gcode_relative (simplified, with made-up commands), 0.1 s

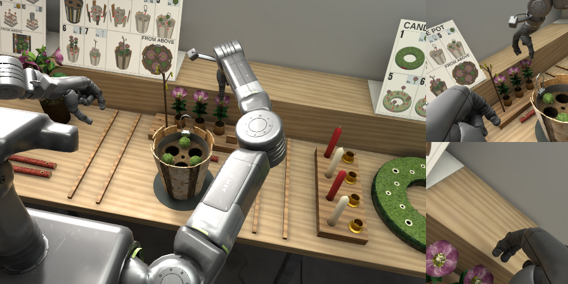R 707 -207 1086, 0 0 -100, 100 0 0, 66, tips 15 7 124, 24 87 125, 6 88 125, -9 40 66, -21 39 60. L 419 87 1177, 4 -39 -92, -95 28 -16, 22, tips 15 -21 124, 15 -72 125, 6 -43 74, -10 -41 66, -21 -39 59. Base. Camera -194 -288 1796, 68 8 -73, 17 -98 6

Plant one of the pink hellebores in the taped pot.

T1 G91 G1 X0.3 Y0.0 Z-8.0
T2 G91 G1 X0.0 Y0.0 Z0.0 A0.0 B0.0 C0.0 S21.7
